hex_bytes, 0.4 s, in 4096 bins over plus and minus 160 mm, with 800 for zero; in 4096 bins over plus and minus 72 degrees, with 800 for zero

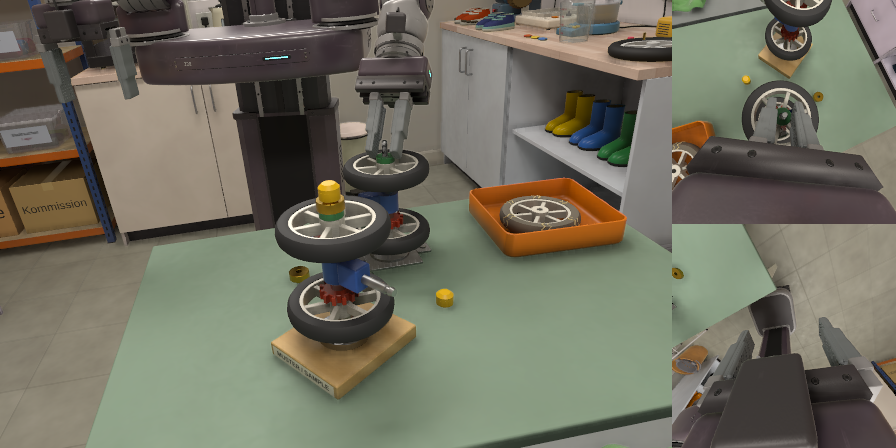R -367 133 763, 0 100 0, -99 0 13, 94. L 46 223 664, -23 76 -61, -93 0 35, 23. Camera 394, -4 45 89, 100 9 0

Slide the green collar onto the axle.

7FD8037FF8008008000008117FE7EC80A8067F7946
